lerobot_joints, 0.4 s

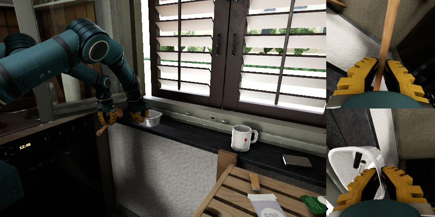R joints 11 57 13 76 126 -36 133, 722 -206 80, 34 -2 -94, -92 19 -34, 1. L joints -43 81 -52 66 45 57 18, 647 -60 58, 2 -7 -100, -35 93 -7, 9. Torso joints 105. Camera -41 -759 454, 82 47 -33, 49 -87 -2
{"right_j1.pos": 10.8, "right_j2.pos": 56.8, "right_j3.pos": 12.9, "right_j4.pos": 76.4, "right_j5.pos": 126.1, "right_j6.pos": -36.0, "right_j7.pos": 133.4, "right_grip.pos": 1, "left_j1.pos": -43.5, "left_j2.pos": 81.4, "left_j3.pos": -51.7, "left_j4.pos": 66.2, "left_j5.pos": 45.0, "left_j6.pos": 56.8, "left_j7.pos": 17.7, "left_grip.pos": 10, "t1.pos": 104.8}

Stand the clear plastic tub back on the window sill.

{"right_j1.pos": 9.1, "right_j2.pos": 66.5, "right_j3.pos": 15.8, "right_j4.pos": 56.7, "right_j5.pos": 129.2, "right_j6.pos": -44.6, "right_j7.pos": 127.3, "right_grip.pos": 0, "left_j1.pos": -44.0, "left_j2.pos": 81.4, "left_j3.pos": -53.0, "left_j4.pos": 67.7, "left_j5.pos": 47.7, "left_j6.pos": 56.0, "left_j7.pos": 21.9, "left_grip.pos": 4, "t1.pos": 104.4}
